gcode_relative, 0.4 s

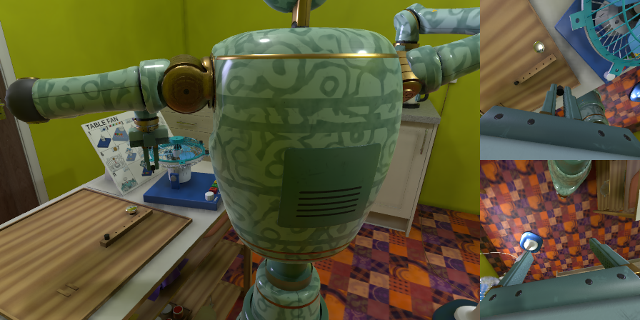R 234 -399 401, 0 0 -100, 57 82 1, 110. L 291 357 196, -1 -1 -100, 14 -99 1, 14. Base. Camera -605 246 573, 91 -17 -38, -18 -98 0

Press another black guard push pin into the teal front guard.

T2 G91 G1 X48.1 Y-62.3 Z34.0 A0.2 B-0.3 C-0.3 S0.0
